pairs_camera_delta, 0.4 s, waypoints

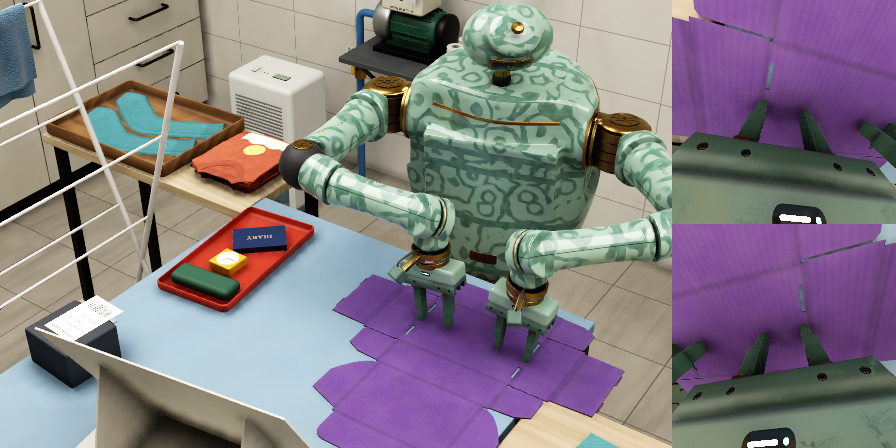R 182 170 1894, 10 87 48, -82 -21 54, 44. L 311 217 1813, -6 81 58, -82 -37 43, 45. Base. Camera 1186, -2 -84 -54

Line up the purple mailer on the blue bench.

R: position x=-60 y=+1 z=+1 rotation rx=+0.0 ry=-5.6 rz=-4.0 grip=+1 | L: position x=-50 y=-10 z=+18 rotation rx=+0.1 ry=-6.0 rz=-3.1 grip=-1 | base forward=+0 left=+0 turn_left=+0.0
